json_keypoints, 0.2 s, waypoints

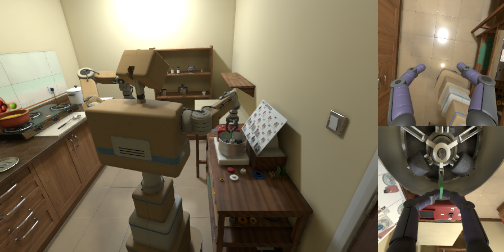R 571 -384 192, 20 6 -98, -26 96 1, 0, tips 0 -8 144, 0 7 146. L 402 337 352, 31 15 -94, 43 -90 0, 65, tips 0 41 146, 0 -41 146. Base. Camera -668 -443 822, 86 27 -43, 29 -96 -4
{"right": {"points": [547.5, -391.1, 309.9, 573.6, -393.6, 192.3, 568.3, -374.3, 192.5], "thumb": [0.0, -8.3, 144.4], "index": [0.0, 7.2, 145.9]}, "left": {"points": [364.7, 319.8, 464.4, 420.0, 298.6, 351.6, 383.6, 375.8, 351.6], "thumb": [0.0, 41.2, 145.9], "index": [0.0, -40.7, 146.4]}, "base": [0.0, 0.0, 0.000]}

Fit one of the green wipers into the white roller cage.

{"right": {"points": [546.8, -391.7, 306.3, 573.3, -394.2, 188.8, 568.0, -374.9, 188.9], "thumb": [0.0, 16.6, 129.5], "index": [0.0, -31.7, 116.9]}, "left": {"points": [364.8, 319.5, 464.5, 420.0, 298.4, 351.7, 383.7, 375.6, 351.7], "thumb": [0.0, 40.9, 145.4], "index": [0.0, -41.3, 146.5]}, "base": [-0.1, 0.0, 0.000]}
